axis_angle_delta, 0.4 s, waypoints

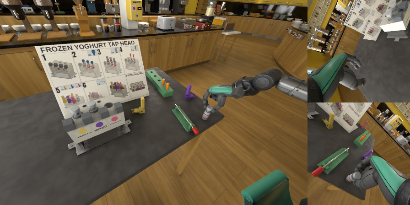R 408 -426 74, 1 0 -100, 98 19 0, 20, tips 15 26 125, 24 61 126, 6 62 126, -10 41 66, -22 39 60. L 394 367 217, 10 24 -96, -95 32 -2, 38, tips 15 -20 124, 24 -73 125, 6 -73 126, -10 -40 66, -21 -39 59. Base. Head -22 33. Camera 150 -33 427, 68 -31 -66, -36 -93 6

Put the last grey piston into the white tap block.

right position: 0.0 0.0 0.1; gripper: 0.2; thumb: 0.2 2.8 -1.0; index: -0.2 -1.1 -0.5; middle: -0.1 -1.2 -0.6; ring: 0.0 0.0 -0.5; little: 0.1 0.1 -0.5
left position: 0.0 0.0 0.0; thumb: 0.0 0.1 0.0; index: 0.0 0.0 0.0; middle: 0.0 0.0 0.0; ring: 0.0 0.0 0.0; little: 0.0 0.0 -0.1
base: 0.0 0.0 0.0
